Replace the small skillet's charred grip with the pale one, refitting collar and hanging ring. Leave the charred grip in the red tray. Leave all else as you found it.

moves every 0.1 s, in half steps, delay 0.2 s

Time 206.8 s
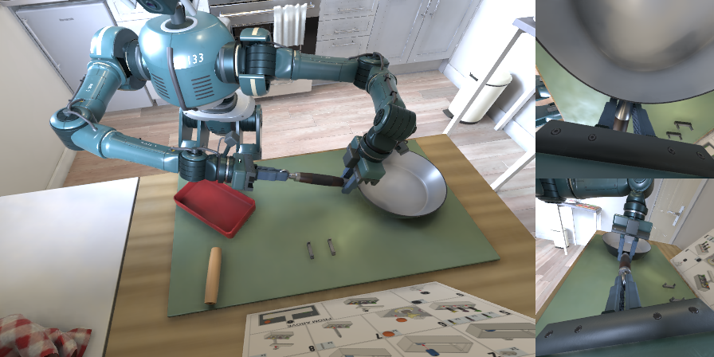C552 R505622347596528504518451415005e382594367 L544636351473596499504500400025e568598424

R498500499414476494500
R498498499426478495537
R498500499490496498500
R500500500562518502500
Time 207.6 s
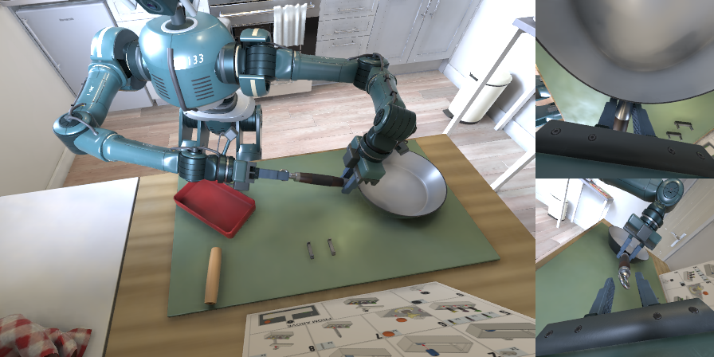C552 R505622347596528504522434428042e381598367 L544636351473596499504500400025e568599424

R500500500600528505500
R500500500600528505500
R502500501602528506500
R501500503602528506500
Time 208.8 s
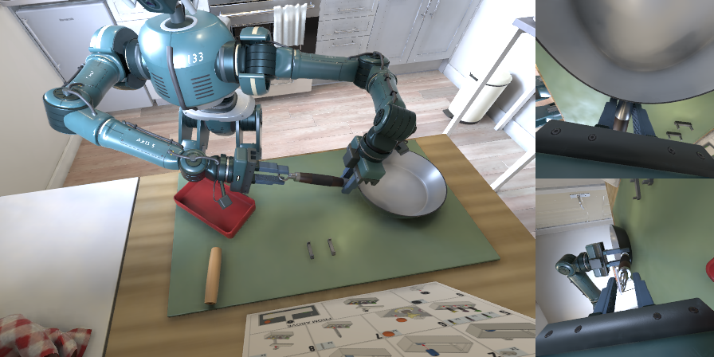C552 R505622347596527504473596500024e385582368 L544636351473596499504500400025e568598424

R500500500405474495500
R500500500398472494500
R498500499399472492500
R498500499399472492500e493524497
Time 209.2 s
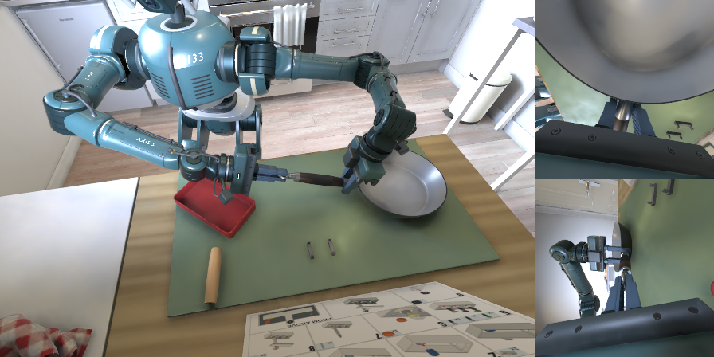C552 R505621347596528504475591468005e384583368 L544636351473596499504500400025e568598424

R498498499399472492500
R500498500399472492500
R498498499399472492500
R498498499402472491500
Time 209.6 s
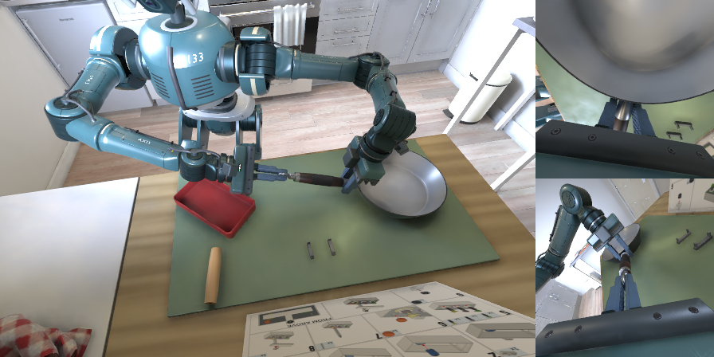C552 R505622347596529504494535406005e383587367 L544637351473596499504500400025e568598424

R498498499402470491500
R498498499400470490500
R498498499400470490500
R497498501400470490500e493534501
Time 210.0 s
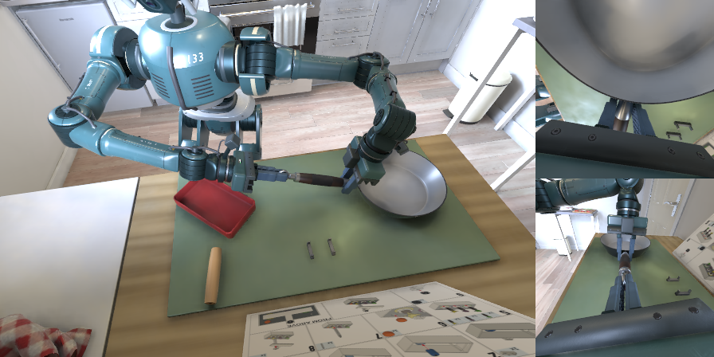C552 R505622347596529504513471405005e382592367 L544637350473596499505500400025e568598424

R497498501402470491500
R497498501416474493537
R497498501484492497500
R499498502558514501500
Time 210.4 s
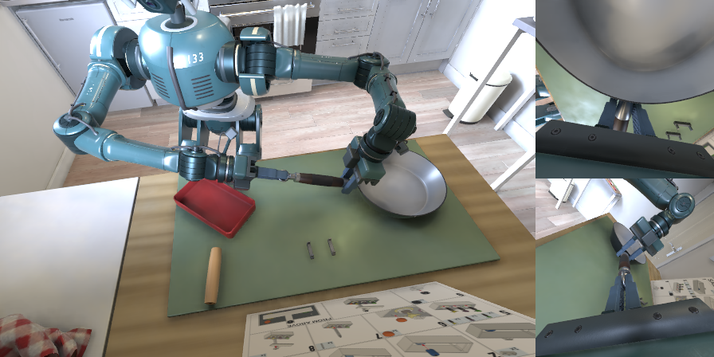C552 R505622347596528503527411463005e381598367 L544636350473596499505500400025e568598424

R501500503596524503500
R501502503602528506500
R500500500602528506500
R501500503600528505500
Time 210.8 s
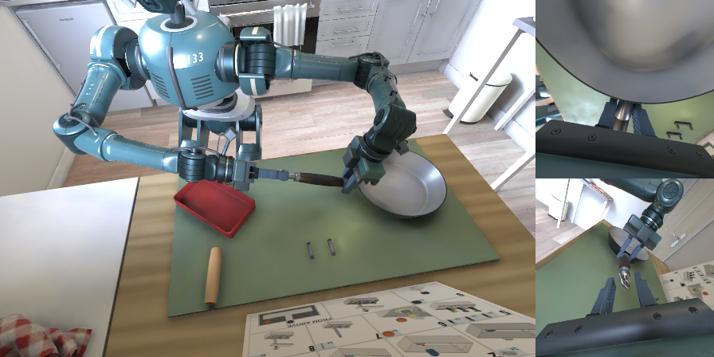C552 R505621347596527504522434428038e381598367 L544636351473596499504500400025e568598424

R500500500602528506500
R500500500602528506500e506468500 Le500500500
R500500500600528505500
R502500501599528507500
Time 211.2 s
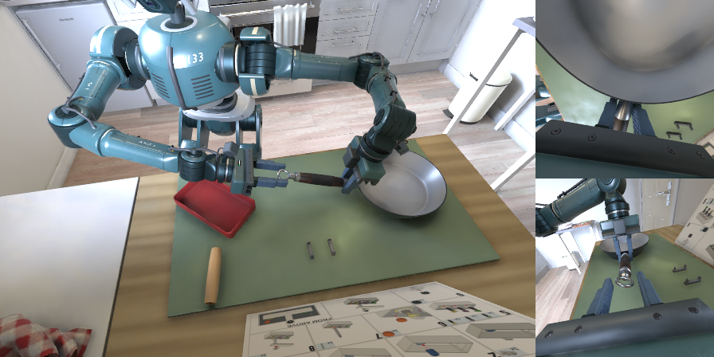C552 R505621347596527504504503400042e382592367 L544636351473596499504500400025e568598424

R501500503600528505500
R500500500600528505500
R498500499602528506500
R500500500602528506460
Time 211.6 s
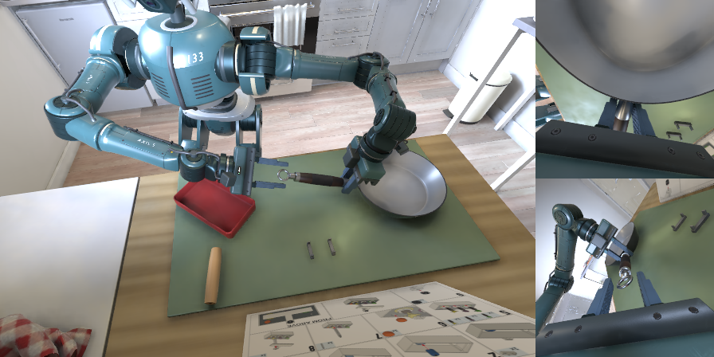C552 R505622348596527504483570430042e383587367 L544636351473596499504500400025e568598424

R502500501600526505460
R500500500586522506460
R500500500516504503500
R500500500441484497500
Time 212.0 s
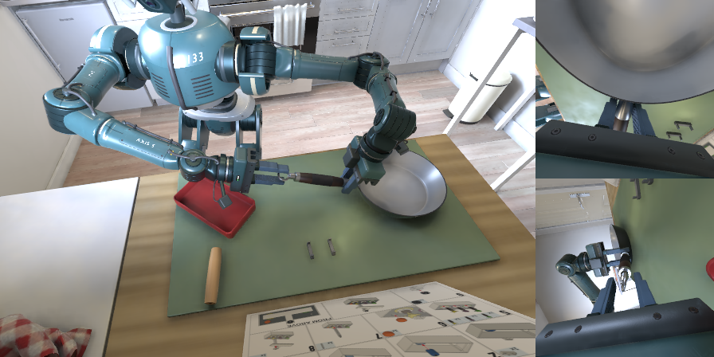C552 R505622347596527504473596500028e385582368 L544636351473596499504500400025e568598424

R498500499405474495500
R498500499398472494500e493518497
R498500499399472492500
R498500499399472492500
